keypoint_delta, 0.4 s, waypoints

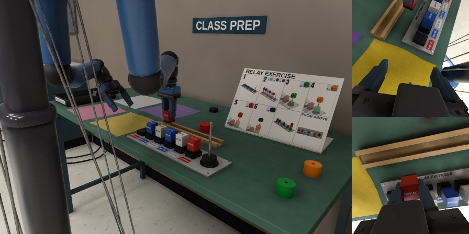R -27 337 1063, 0 100 0, 70 0 -72, 33. L -242 330 1155, 58 74 -34, -51 0 -86, 94. Base. Camera 436, 0 31 95, 100 -1 0

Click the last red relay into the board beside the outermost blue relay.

R428499515505500494491500508 L500500500 B500500500
